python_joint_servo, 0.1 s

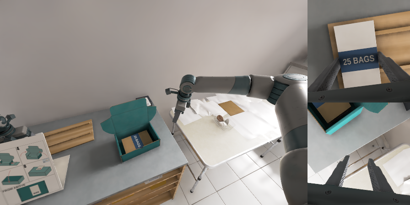R joints 90 52 -100 108 80 -73 0, 619 -282 181, 16 5 -99, 84 -53 11, 49. L joints 71 43 -87 30 93 -63 -3, 740 627 35, 17 3 -99, 20 -98 0, 96. Torso joints 783. Base. Camera 140 -20 720, 76 -19 -63, -25 -97 0
right.servo_j([1.574, 0.902, -1.742, 1.883, 1.404, -1.272, -0.009])
right.gripper.move(0.049)
left.servo_j([1.240, 0.754, -1.525, 0.521, 1.623, -1.097, -0.048])
left.gripper.move(0.096)
torso.move(0.783)
base.move(0.000, 0.000, 0.000)

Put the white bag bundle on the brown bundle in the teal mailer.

right.servo_j([1.576, 0.903, -1.741, 1.885, 1.406, -1.274, -0.008])
left.servo_j([1.311, 0.802, -1.607, 0.628, 1.648, -1.118, 0.020])
left.gripper.move(0.094)
torso.move(0.782)
